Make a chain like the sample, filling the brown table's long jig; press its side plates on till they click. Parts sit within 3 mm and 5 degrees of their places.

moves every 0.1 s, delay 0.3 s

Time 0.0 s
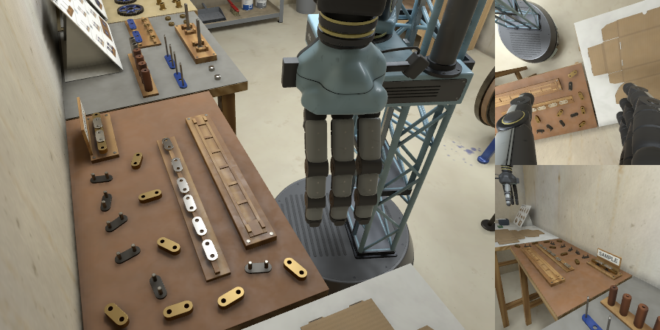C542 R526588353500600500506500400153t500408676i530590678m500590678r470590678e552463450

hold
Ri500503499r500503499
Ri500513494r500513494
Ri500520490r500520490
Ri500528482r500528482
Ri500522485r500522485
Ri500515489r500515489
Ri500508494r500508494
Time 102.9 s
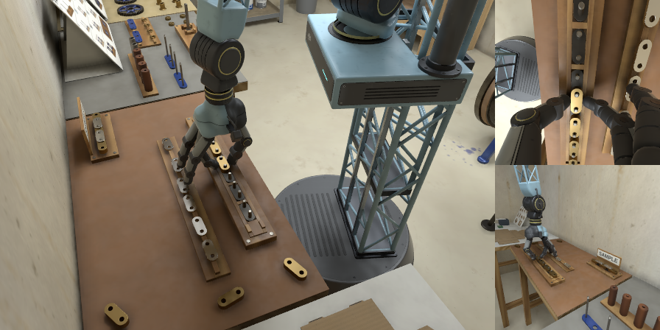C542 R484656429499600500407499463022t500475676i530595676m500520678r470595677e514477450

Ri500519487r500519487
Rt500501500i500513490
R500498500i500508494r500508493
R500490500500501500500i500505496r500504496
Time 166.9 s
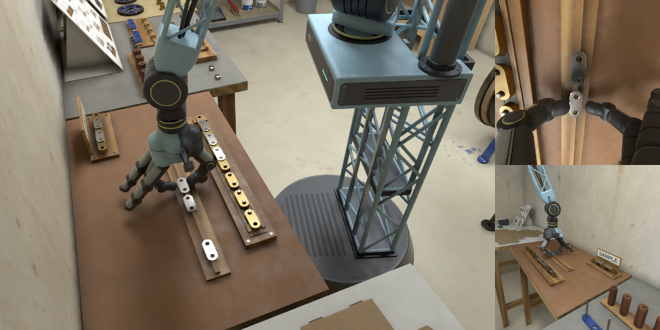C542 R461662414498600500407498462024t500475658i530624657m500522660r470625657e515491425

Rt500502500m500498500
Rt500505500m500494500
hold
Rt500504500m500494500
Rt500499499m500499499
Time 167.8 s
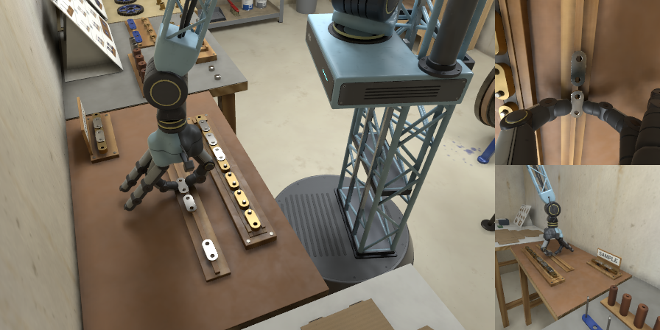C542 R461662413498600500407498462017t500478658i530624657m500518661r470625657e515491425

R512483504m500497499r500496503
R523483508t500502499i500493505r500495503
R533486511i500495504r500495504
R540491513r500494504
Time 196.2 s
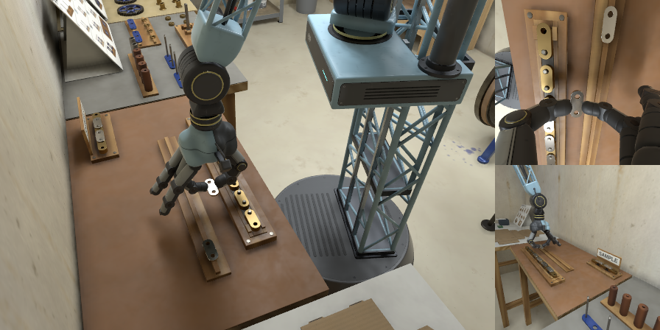C542 R482653404498600499407498463015t500479658i530610668m500517660r470616665e535482424

Re501500500
hold
hold
hold
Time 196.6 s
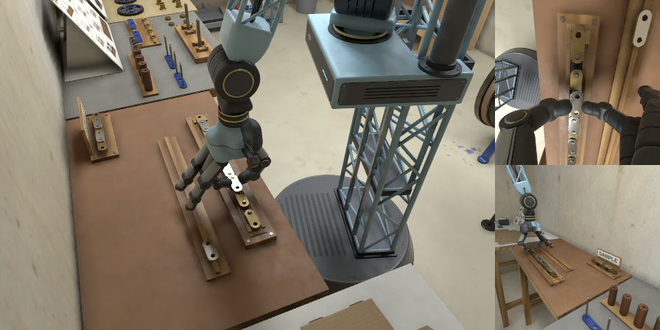C542 R493654407498600500407498462015t500479658i530610668m500517660r470616665e538479425

R500503501498500502500
R500505501497501505500
R500506501498501504500
R501506500
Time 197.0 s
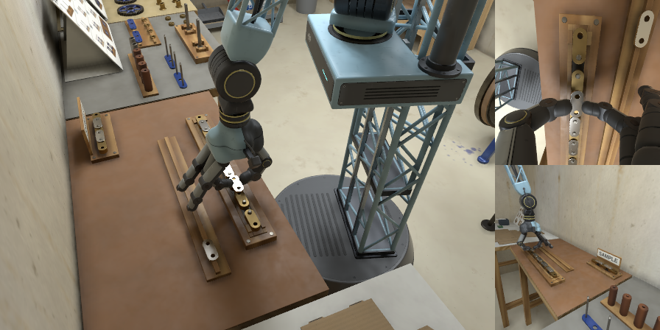C542 R493654407498600500407498462015t500479658i530610668m500517660r470616665e538480425

R500504500
hold
hold
R500500500
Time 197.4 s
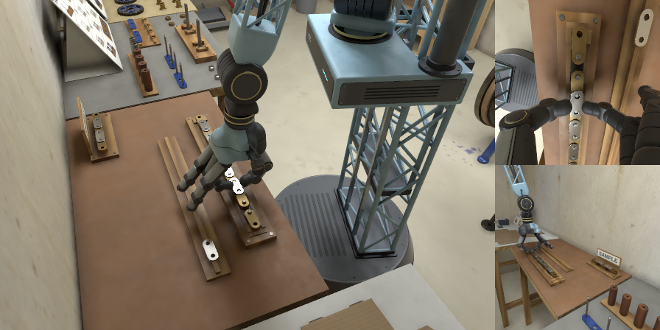C542 R493657407494600497407493463015t500479658i530610668m500517660r470616665e536480426

Rm500496498
R500503500t500503499i500495503m500494497r500498501
R500505500t500504499i500493504r500496503
R500508500i500492505r500495503
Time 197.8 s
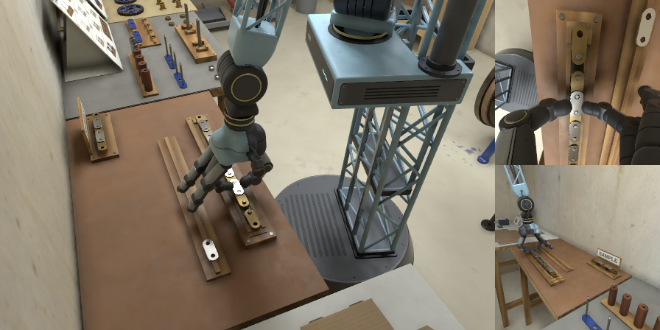C542 R493657407494600497407493463015t500479658i530610668m500517660r470616665e535480426

R500512500i500493504r500498502
R500514500i500493504m500495499r500499501
R499515500i500496502r500502498
R499515500i500500501r500503498
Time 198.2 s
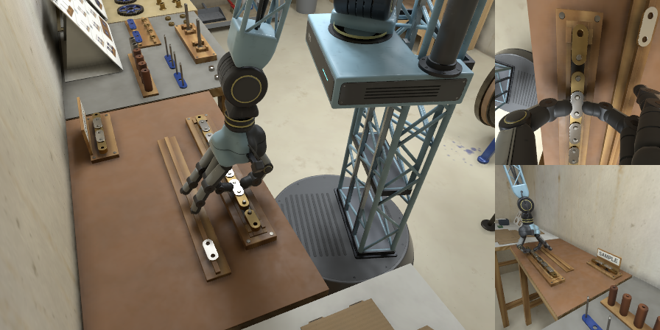C542 R493658407494600497407493463015t500479657i530604672m500517658r470609670e534481426

R499514500500500500500t500503502i500503499r500502498
Ri500503498r500499500
Rr500500499
R499512500i500502499r500497502
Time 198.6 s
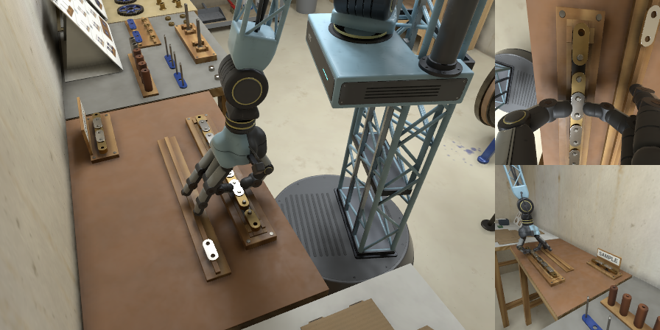C542 R493659407493600496407492463016t500480654i530601674m500519656r470611668e532481426

R499507500r500495503
R499502500
R499498500
R499496500
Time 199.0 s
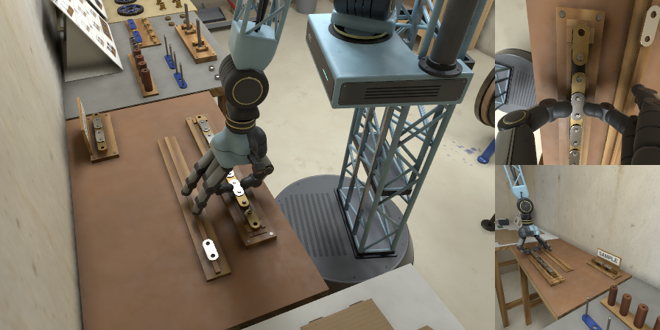C542 R493659407493600496407492463016t500480654i530603672m500519656r470609669e532481426

R499497500
hold
hold
R500500500t500502499m500498499
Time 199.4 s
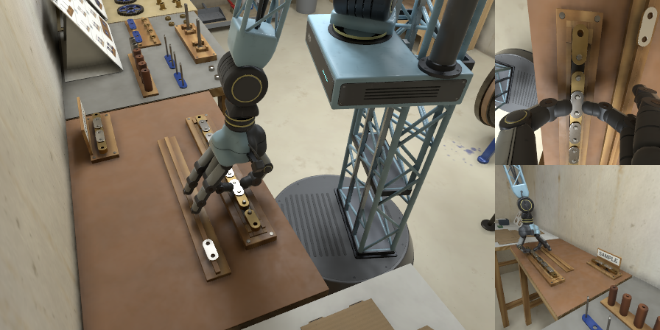C542 R493658407494600497407493463015t500479658i530604672m500517660r470604672e534480426

R500501500t500500499m500500499
Rt500499500m500501500
R499500499
R498491495t500498500m500502500
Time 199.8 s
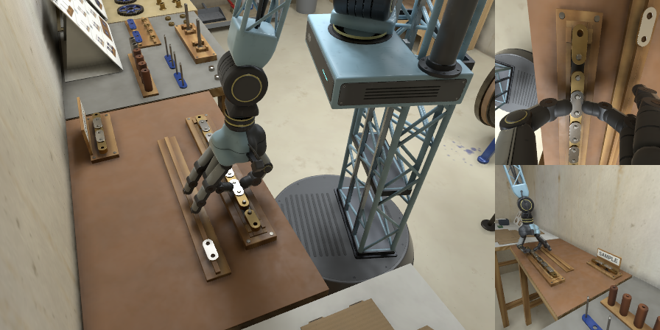C542 R493658407493600497407493463015t500479658i530604672m500517660r470604672e534480426

R496482487m500502500
R491482472501500499500t500497499m500504500
R486489458t500498500i500509494m500504500r500509494e522510475
R482495449502499498500i500515490r500515490e515518470
